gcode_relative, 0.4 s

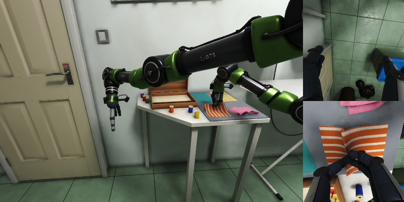R 631 88 825, 0 0 -100, -100 4 0, 0, tips 0 -12 142, 12 -2 144, -12 -2 144. L 529 683 818, 0 0 -100, -100 0 0, 126, tips 0 75 145, 12 -74 147, -12 -74 147. Base. Camera -145 524 1200, 92 -5 -39, -7 -100 -4

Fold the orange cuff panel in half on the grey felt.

T1 G91 G1 X4.8 Y0.3 Z35.0
